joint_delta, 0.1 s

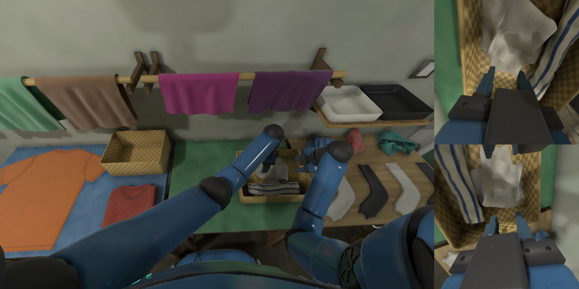R joints 32 11 118 19 -114 -113, 478 -383 891, 34 14 -93, 94 -1 35, 39. L joints -46 51 45 2 -94 -42, 511 -245 849, 0 -5 -100, -100 -3 0, 50. Torso joints 615. Base. Head -3 52. Camera 106 -4 1534, 62 -3 -78, -5 -100 0

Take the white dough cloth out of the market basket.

L507506463489521492493 B500500500
